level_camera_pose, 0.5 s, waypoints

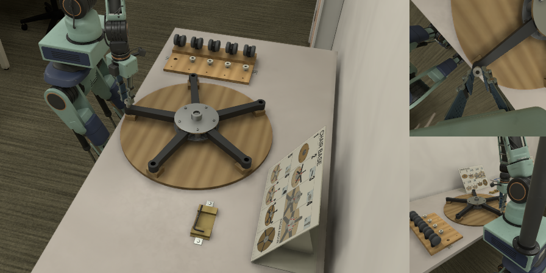R -273 1020 1246, 0 100 0, 79 0 -61, 24. Base. Camera 1116, 1 70 71, 100 -1 0
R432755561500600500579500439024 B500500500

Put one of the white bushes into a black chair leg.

R432758561500600500579500439012
